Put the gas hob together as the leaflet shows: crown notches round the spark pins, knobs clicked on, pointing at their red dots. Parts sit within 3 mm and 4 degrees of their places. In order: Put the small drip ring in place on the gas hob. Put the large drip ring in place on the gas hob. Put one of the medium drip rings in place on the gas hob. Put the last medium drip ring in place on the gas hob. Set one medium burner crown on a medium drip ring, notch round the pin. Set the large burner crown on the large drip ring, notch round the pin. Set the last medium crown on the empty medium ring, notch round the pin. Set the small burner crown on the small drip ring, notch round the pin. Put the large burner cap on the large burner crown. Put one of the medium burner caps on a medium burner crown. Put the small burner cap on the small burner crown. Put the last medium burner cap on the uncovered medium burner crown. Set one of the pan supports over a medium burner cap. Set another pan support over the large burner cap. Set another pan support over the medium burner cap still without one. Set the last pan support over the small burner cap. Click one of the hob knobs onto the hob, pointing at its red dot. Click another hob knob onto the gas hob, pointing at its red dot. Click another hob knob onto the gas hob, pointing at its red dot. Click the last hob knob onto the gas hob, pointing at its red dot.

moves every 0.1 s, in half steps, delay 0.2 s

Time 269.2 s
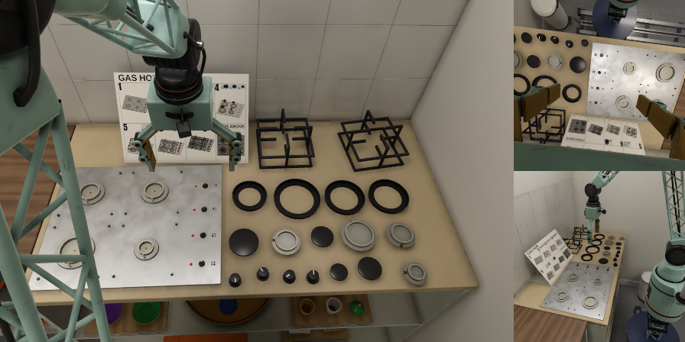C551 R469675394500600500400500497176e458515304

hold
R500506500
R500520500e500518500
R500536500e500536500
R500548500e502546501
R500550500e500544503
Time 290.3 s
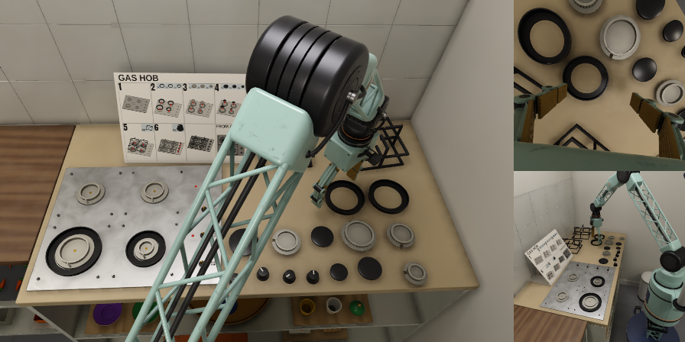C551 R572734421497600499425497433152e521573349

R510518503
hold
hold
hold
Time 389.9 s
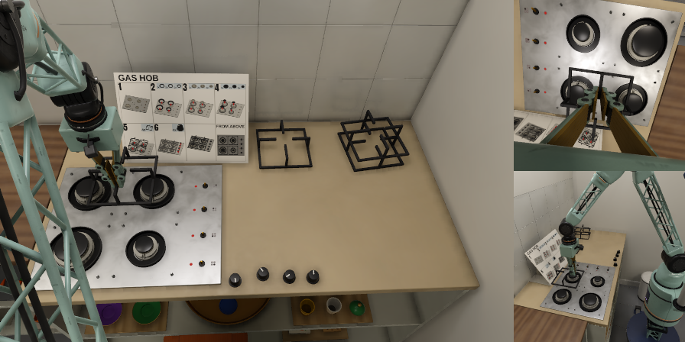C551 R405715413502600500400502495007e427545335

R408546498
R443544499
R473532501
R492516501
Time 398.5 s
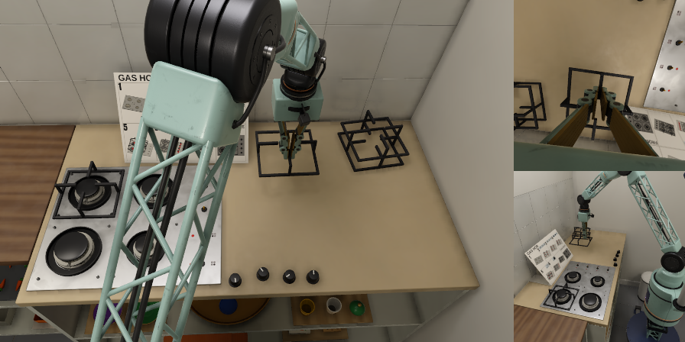C551 R530707435501600502400501494007e491555344

R378496434
R378496440
R375496440
R374496442
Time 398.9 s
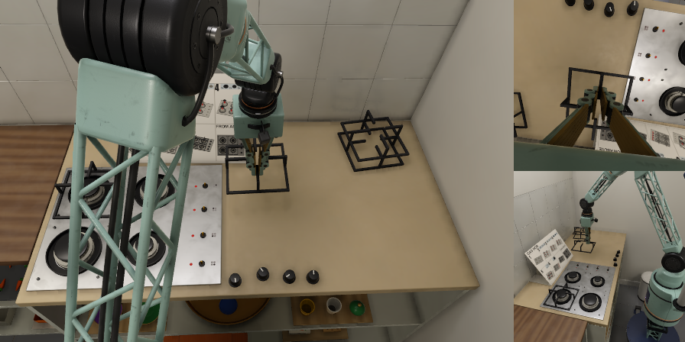C551 R505707419502600501400503494007e477545334

R373496443
R373496446498502506500
R373496446
R373498446
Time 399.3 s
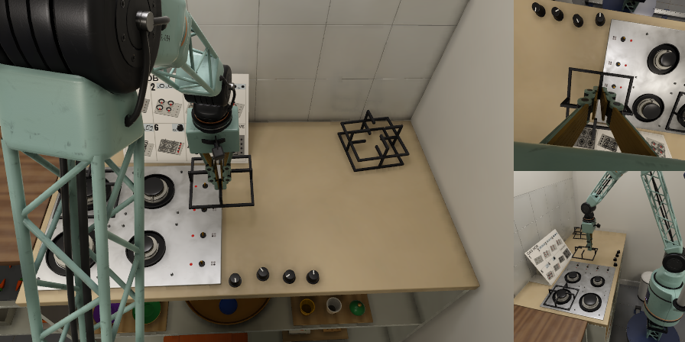C551 R479707406503600501400503494007e464538325

R373498446
R373498446
R373496446
R373496446
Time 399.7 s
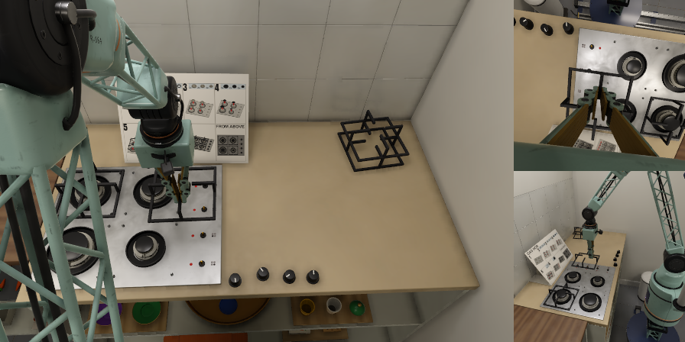C551 R453707395502600501400502495007e451534317

R373498446
R374498444
R372498445
R373504446
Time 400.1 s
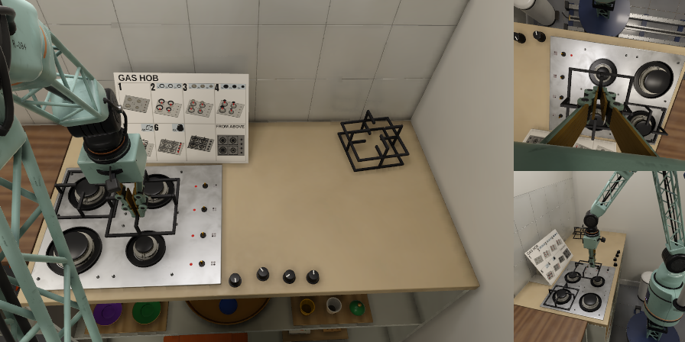C551 R427707383503600501400503495007e440531310

R373512446
R377528447
R385544451
R409564463
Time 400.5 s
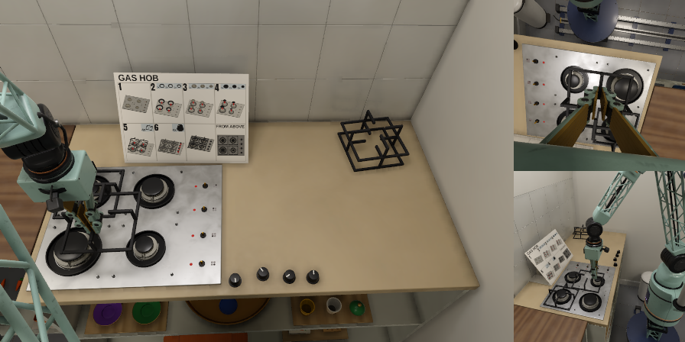C551 R401709371503600501400503495007e428531305

R438574474
R469564487
R487542494
R497516500
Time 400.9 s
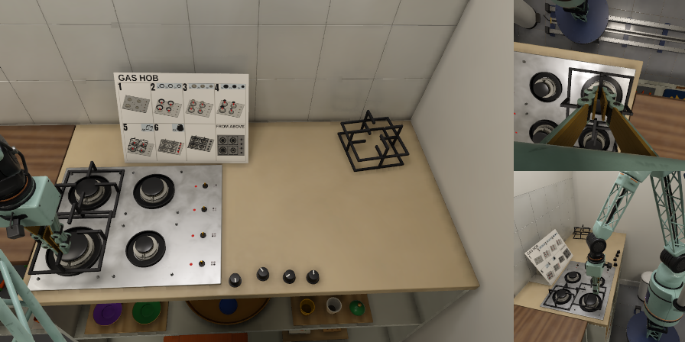C551 R382722363502600500400502495007e414536311

hold
R500496500
R498498499503500500500
hold
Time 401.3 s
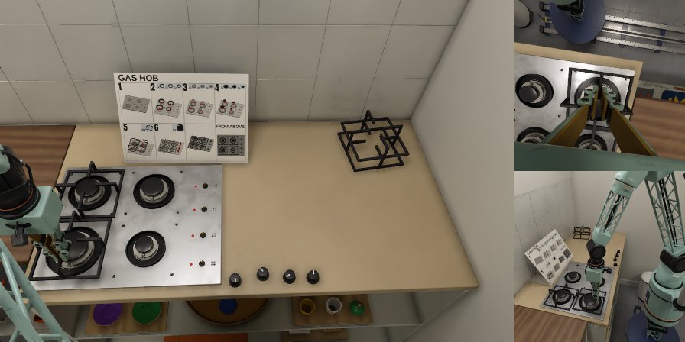C551 R381727362500600499400500495007e411539316

hold
R502504501
R502512501
R500518500
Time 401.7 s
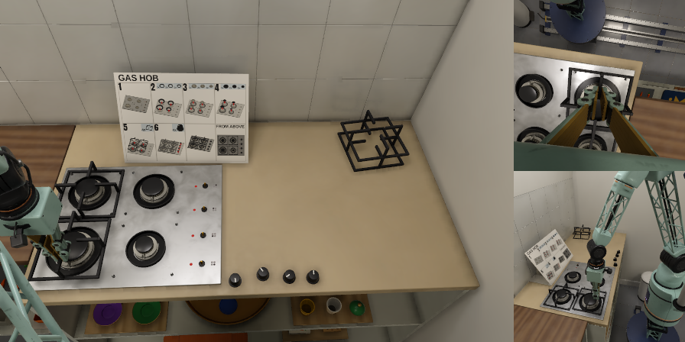C551 R380728362500600500400500495007e410539315

R500518500
R500514500
R500510500
R499504502
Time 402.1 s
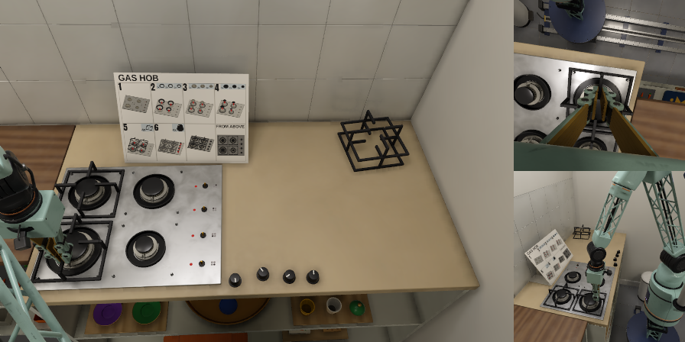C551 R381732362500600500400500495007e409541319

hold
hold
hold
R500504500500500500517
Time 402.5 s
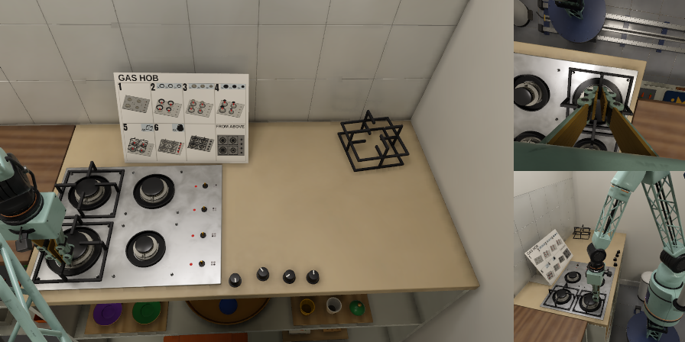C551 R381733362500600500400500495007e408542320

R500502500
hold
hold
hold
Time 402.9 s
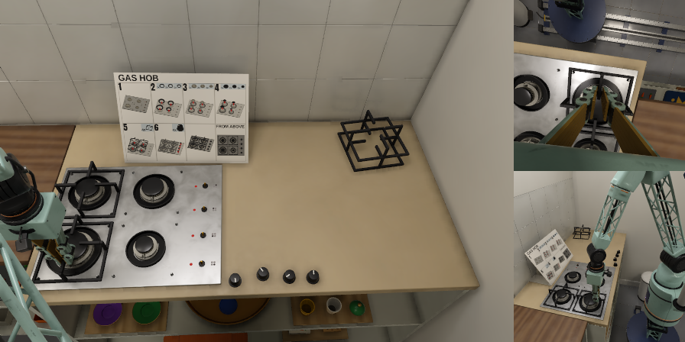C551 R380733362500600500400500495018e408542320

R500496500
R500486500
R500472500500500500518
R504448501
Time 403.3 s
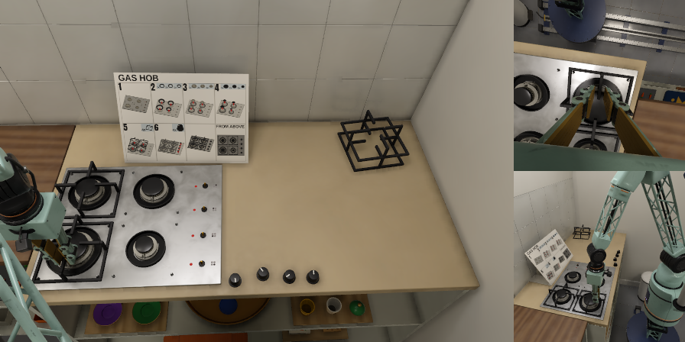C551 R381733362500600500400500495024e408542320

R515426504
R543414517
R571418531
R598436545
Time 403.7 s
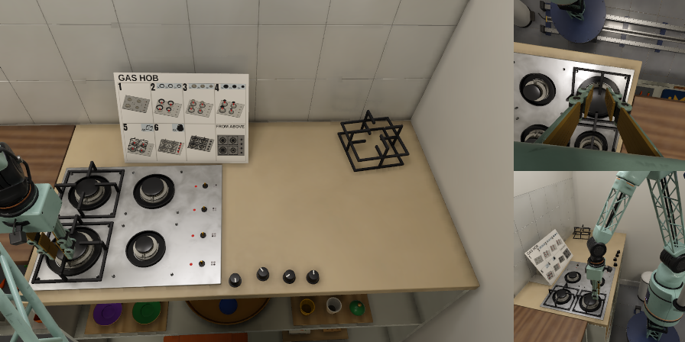C551 R382722363500600500400500495038e414536312

R614458551
R624478557500498497500
R627490557
R627498557502498494500
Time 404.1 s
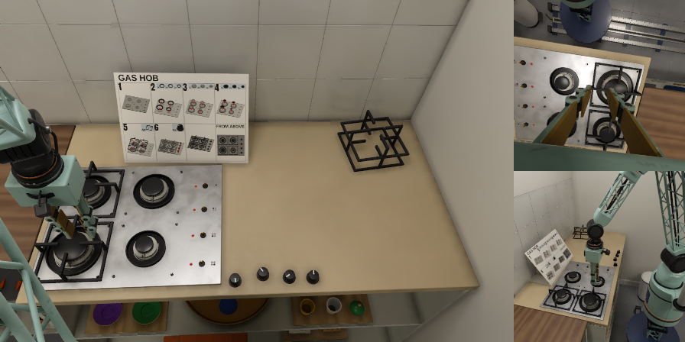C551 R400708371498600500400498495042e429531305

R630502557501498493500
R628502555501496493500
R629502558
R628502555
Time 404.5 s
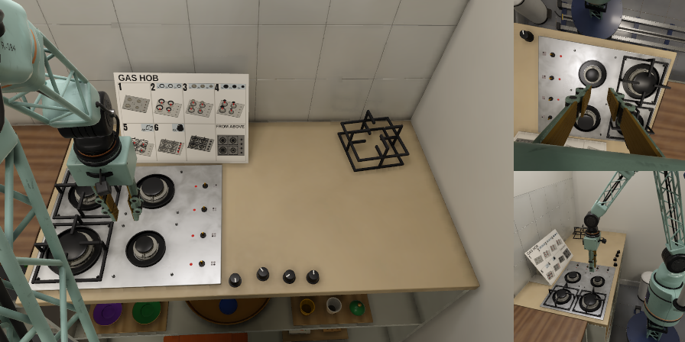C551 R426707383497600499400497493042e441531310

R628502555502498494500
R628504555
R630502557504496493500
R628502555
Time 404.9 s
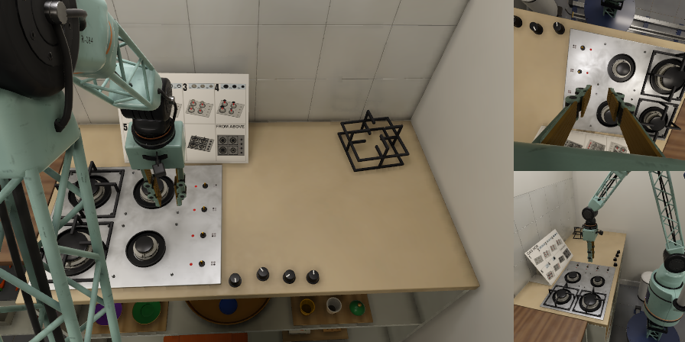C551 R452707395497600499400497491042e453534317

R627502557501498493500
R629502558501498493500
R629504558502498494500
R627502554502498494500
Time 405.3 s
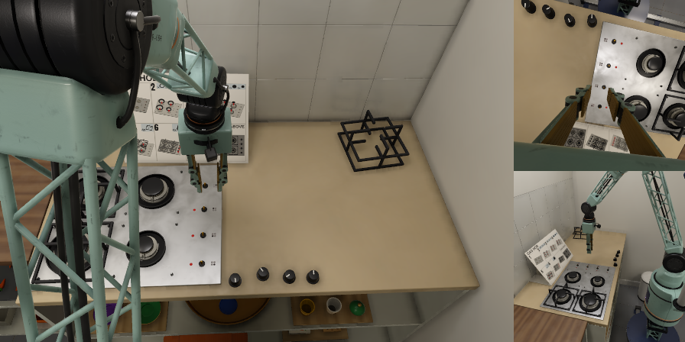C551 R479706407498600499401497489042e465539325

R630504557502498494500
R629504558502498494500
R630504557502498494500
R630502557502496494500
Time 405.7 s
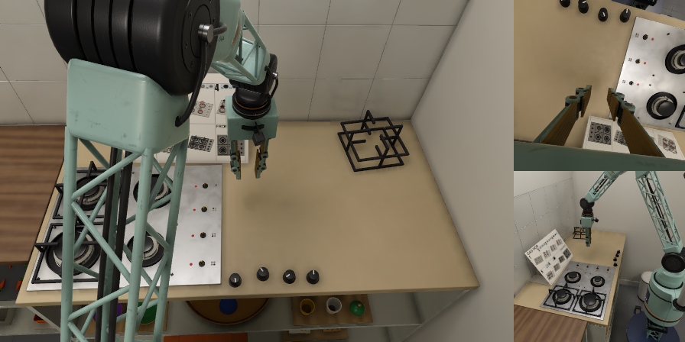C551 R505706419498600499401498487042e479545334

R628504555
R629504558
R627504557503498497500
R629504558
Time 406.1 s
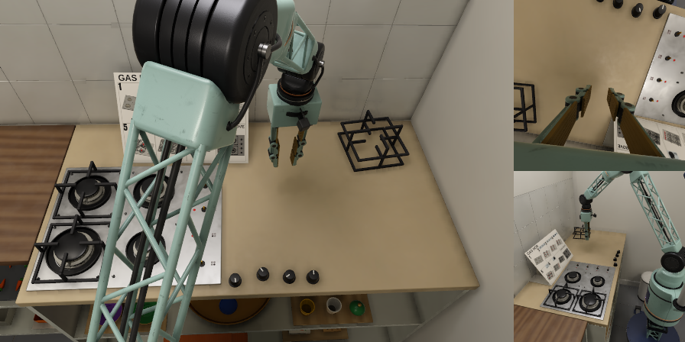C551 R532706431498600499401498485042e493555343

R630504557504496495500
R629506558
R629504558
R629506558502498494500
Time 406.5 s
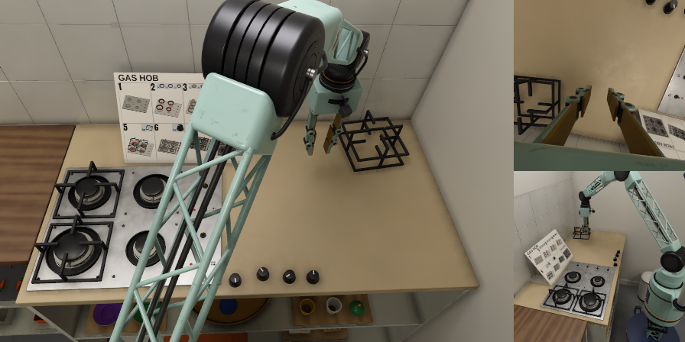C551 R558706443498600499401498484042e508568352

R626508556
R620510553
R612512550
R601514545
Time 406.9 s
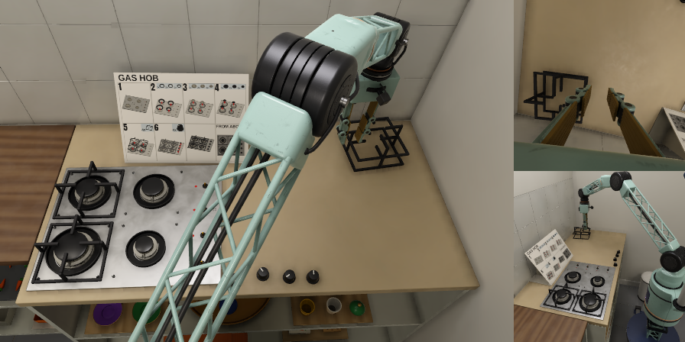C551 R584706454499600499402498482042e523587361

R589516540
R574520536503498497500
R555524525
R534528518503500497500
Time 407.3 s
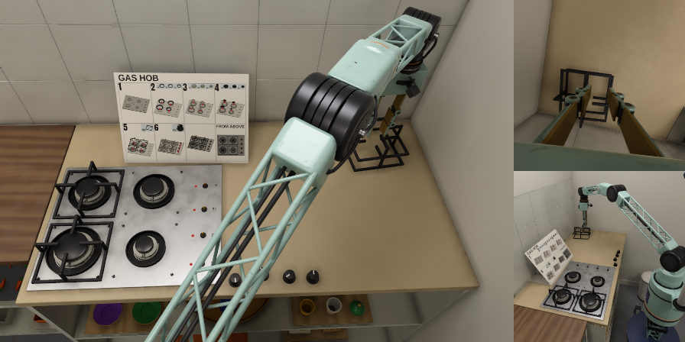C551 R605708464499600499402499482042e537611370

R516516508
hold
hold
hold
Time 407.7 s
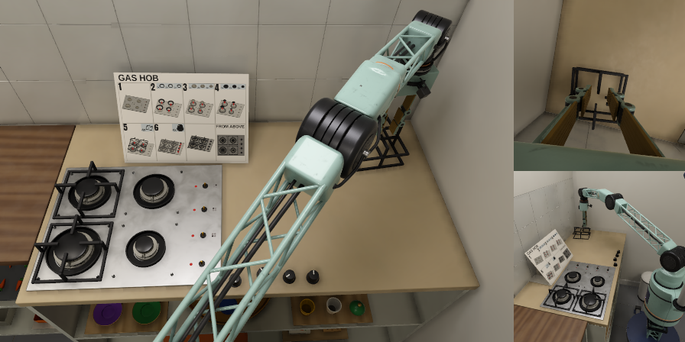C551 R613712468499600499402499482042e543625373

hold
hold
R499508502
R499520502
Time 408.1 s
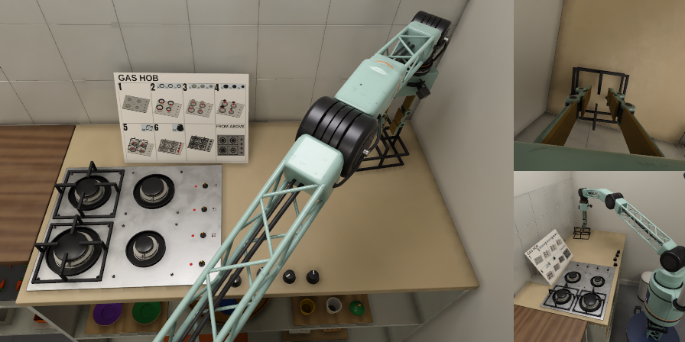C551 R613712467500600500402500482042e542624373

R500532500
R500540500
R500534500
R500526500500500500460
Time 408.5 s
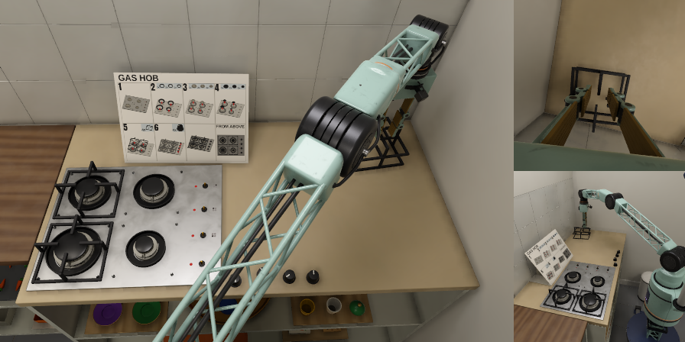C551 R613715468500600500402500482042e542625373

R500512500500500500460
R502506501500500500460
R500502500500500500461
hold
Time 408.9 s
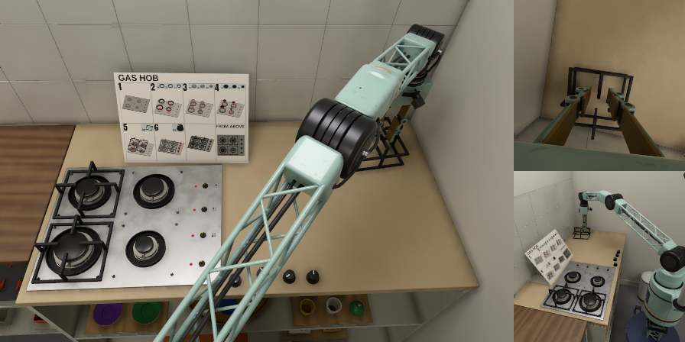C551 R613721468500600500402500482039e543626374

hold
hold
hold
hold
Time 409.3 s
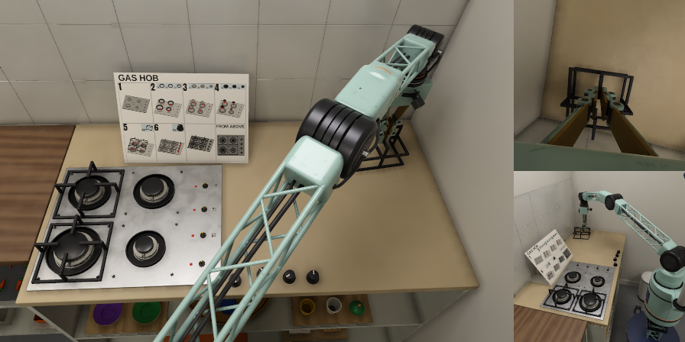C551 R613721468500600500402500482007e543626374

R500488500
R496478499
R482472493
R463472485503500500500
R438472474
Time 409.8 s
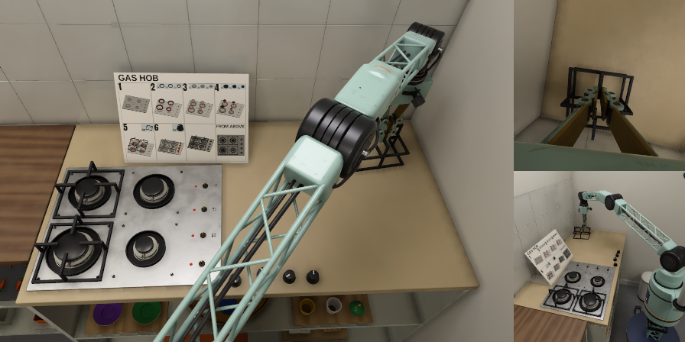C551 R613719467500600499402500482007e543626374

R417476465
R400482458
R388488450499502502500
R377490447
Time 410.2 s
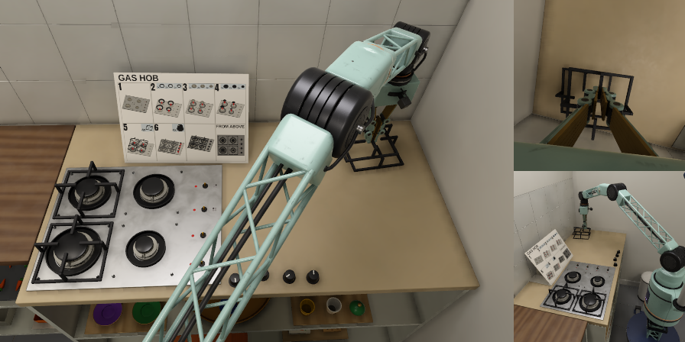C551 R599716462502600501402502482007e534605368

R376492446496502505500
R377494447496502507500
R379498448498504506500
R376496451
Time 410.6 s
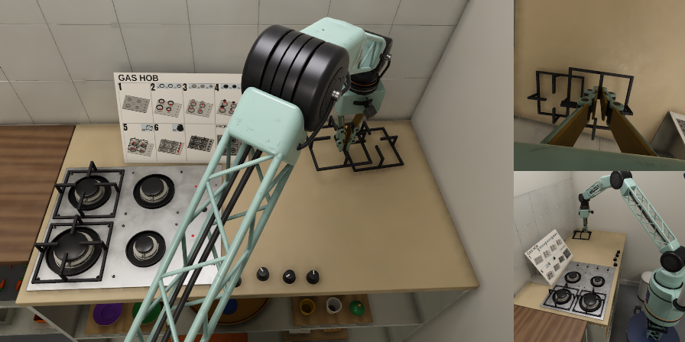C551 R573715451503600501401503483007e518581359

R375494453496502505500
R375496453495504506500
R375498456
R376496459499502504500
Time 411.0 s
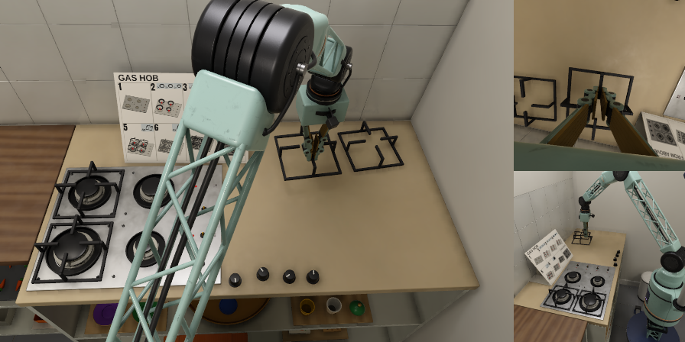C551 R547715440502600501401502486007e503566352

R374496460499502504500
R372496460497504503500
R372498463496504505500
R372496466
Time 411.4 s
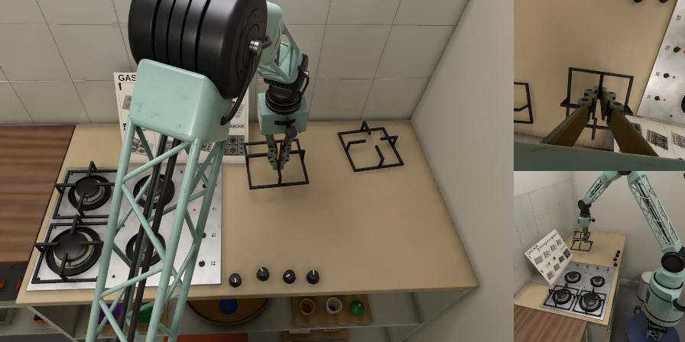C551 R521715431502600501401502488007e489555346

R372496469498502506500
R370498472
R369498476499504504500
R370498477
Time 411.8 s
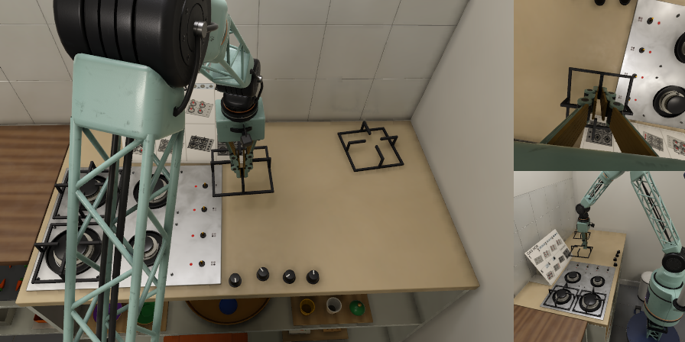C551 R494715423502600500400502491007e474549341

R369496479501502506500
R368496483501502506500
R367498488499504504500
R366504492
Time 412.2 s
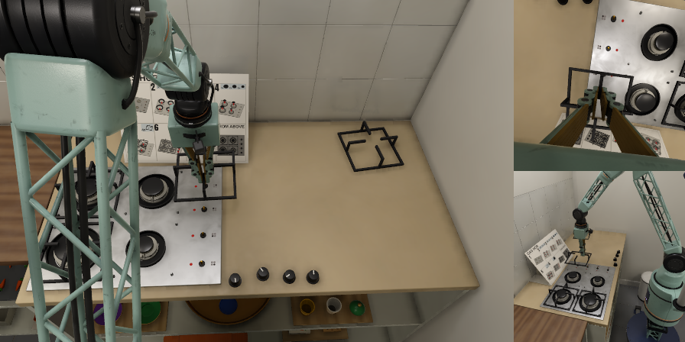C551 R466715418502600501400502493007e460545337

R369512492
R384528492501500506500
R406548494
R440552500
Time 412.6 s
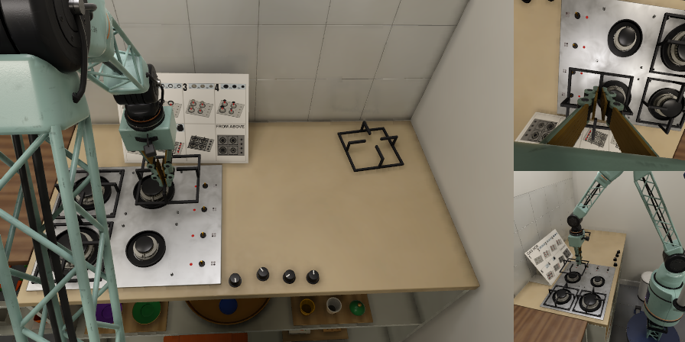C551 R439717415503600500400502495007e445544337

R472542503
R493522502
hold
R500498503
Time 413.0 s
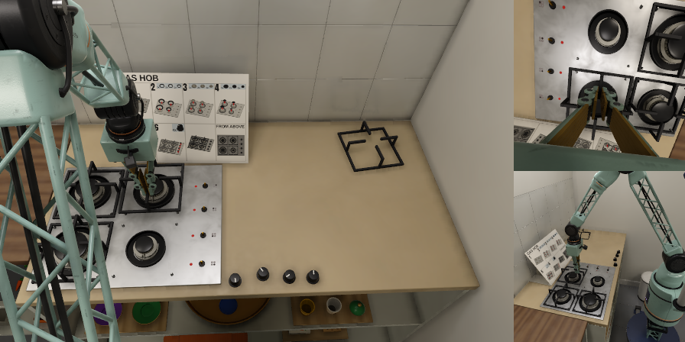C551 R428727414501600499400501495007e438549343

hold
R500498500
hold
R500498500503500500500
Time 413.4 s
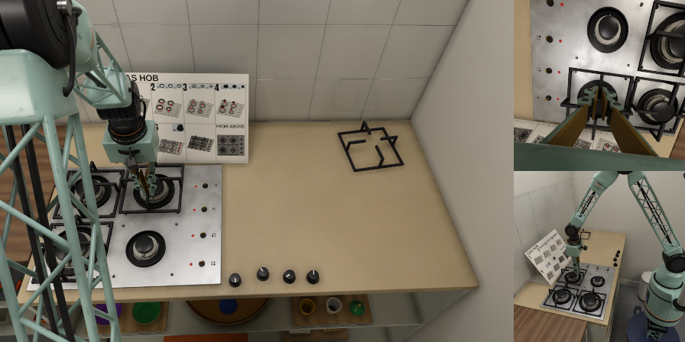C551 R428727415500600499400500495007e438549344

R500506500
R500514500
R500518500
R500518500
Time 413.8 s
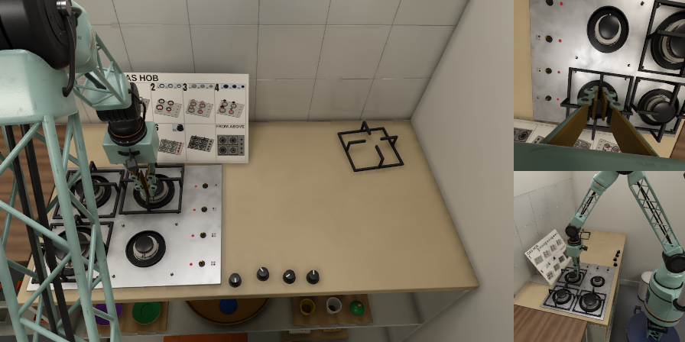C551 R428728415500600500400500495007e438550344

R500514500
R500510500
R500502500
hold
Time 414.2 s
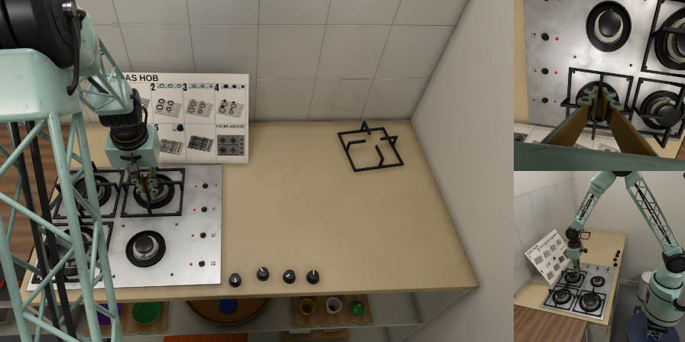C551 R428733415500600500400500495007e438552347

hold
R500502500500500500517
hold
hold
R500500500
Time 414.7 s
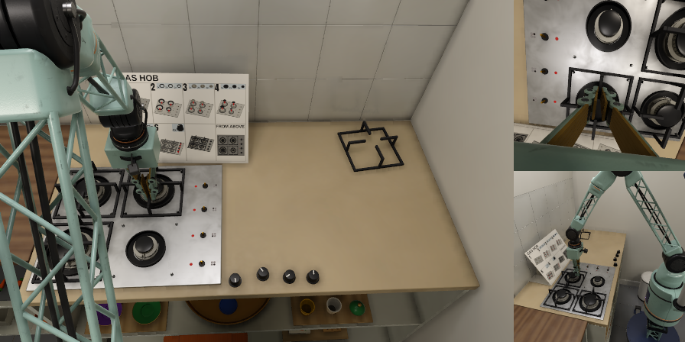C551 R428733415500600500400500495008e438552347

hold
R500496500
R500488500
R500476500500500500518
